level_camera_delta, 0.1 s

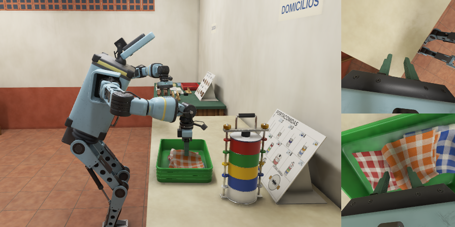R 77 516 1237, 0 100 0, -1 0 -100, 48. L -34 395 1977, 10 96 -24, -93 1 -35, 33. Base. Camera 580, 0 25 97, 100 0 0

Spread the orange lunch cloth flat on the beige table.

R500512500 L500500500 B500500500
